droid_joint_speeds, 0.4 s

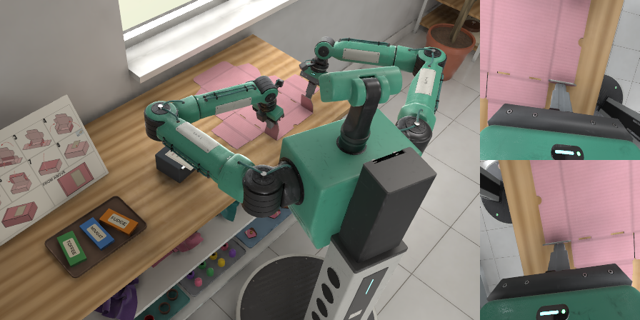R joints 93 52 -98 99 106 -79 -66, 578 -243 58, -11 24 -96, 93 37 -2, 0. L joints 88 25 -92 114 82 -73 21, 494 -26 60, 10 -26 -96, -93 -36 0, 0. Torso joints 544. Base. Camera -606 701 1293, 59 -33 -74, -43 -90 5

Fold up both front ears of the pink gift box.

[-0.05, -0.18, -0.10, 0.16, -0.31, 0.07, 0.36, 1.00, -0.05, -0.33, -0.11, -0.37, 0.02, -0.09, -0.04, 1.00, 0.002, 0.000, 0.000, 0.000]
